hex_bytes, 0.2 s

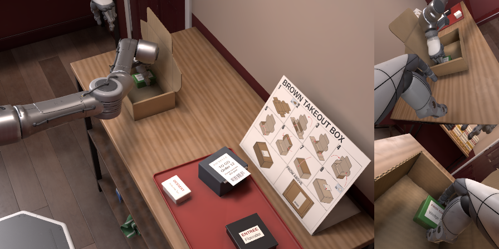R -184 1305 1594, 13 99 6, -42 0 91, 36, tips 12 13 134, 17 83 135, 7 48 68, -11 46 60. L -340 1166 1761, 4 100 -4, -77 6 64, 38, tips 12 -13 134, 16 -88 136, 6 -47 80, -11 -44 71. Base. Camera 1333, -1 70 71, 100 1 0

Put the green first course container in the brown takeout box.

8008008008008008009F97F97C8801801826801800800800800800800800800800800800800A15800800800800800800800800800800800800800800800
